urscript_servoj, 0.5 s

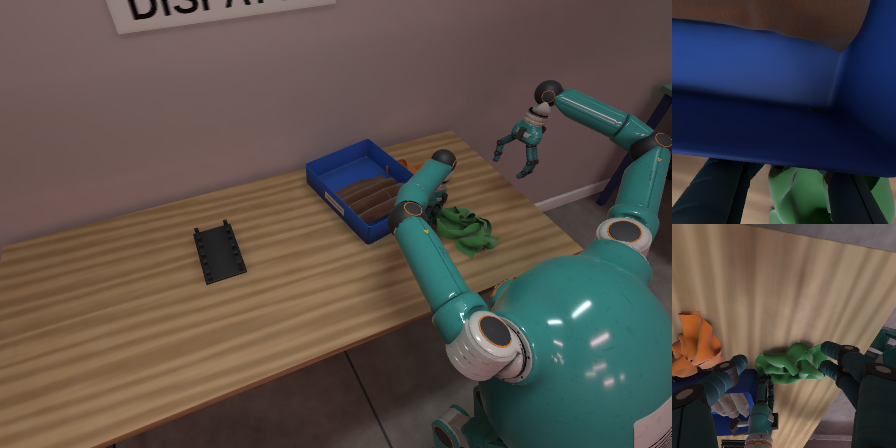R joints 103 95 -62 96 118 -96 -150, 473 -349 178, -1 24 -97, -100 -1 0, 80, tips 0 -49 145, 12 48 146, -12 48 146. L joints 119 16 -84 58 -82 84 -17, 538 -106 18, 1 0 -100, 11 -99 0, 0, tips 0 9 146, 12 -4 146, -12 -4 148. Torso joints 410. Base. Camera -80 674 977, 57 -39 -72, -55 -84 1
servoj([1.8061, 1.6577, -1.0812, 1.6826, 2.0520, -1.6691, -2.6156]) # right
rq_move(93) # right
set_thumb([0.000, -0.049, 0.145]) # right
set_index([0.012, 0.048, 0.146]) # right
set_middle([-0.012, 0.048, 0.146]) # right
servoj([2.0730, 0.2826, -1.4593, 1.0134, -1.4258, 1.4662, -0.3030]) # left
rq_move(255) # left
set_thumb([0.000, 0.009, 0.146]) # left
set_index([0.012, -0.004, 0.146]) # left
set_middle([-0.012, -0.004, 0.148]) # left
set_torso([0.410])
set_base([0.000, 0.000, 0.0000])

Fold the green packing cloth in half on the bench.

rq_move(92) # right
set_middle([-0.012, 0.049, 0.146]) # right
servoj([2.1093, 0.2894, -1.4689, 1.0623, -1.4630, 1.4464, -0.2492]) # left
set_thumb([0.000, -0.001, 0.141]) # left
set_index([0.012, 0.003, 0.143]) # left
set_middle([-0.012, 0.007, 0.143]) # left
set_base([0.000, 0.000, -0.0001])
